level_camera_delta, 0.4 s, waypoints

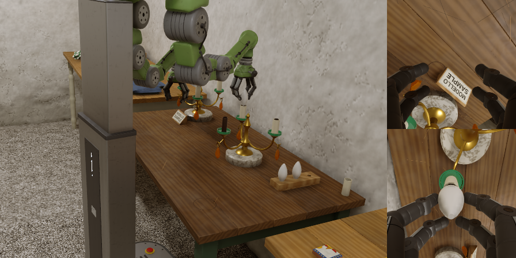R 250 465 1739, 0 100 0, -89 -1 -45, 29, tips 18 -23 146, 18 22 146, -18 13 143, -18 -12 143. L -63 563 1985, 0 100 0, -93 0 37, 63, tips 19 40 147, 18 -39 146, -18 -40 147, -18 40 146. Base. Camera 722, 2 34 94, 100 -5 0

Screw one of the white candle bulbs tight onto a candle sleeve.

R516501500500603500485t500507498i500491497m500500500r500499500 L500500500500500500501t500499500i500500500m500500500r500500500 B500500500
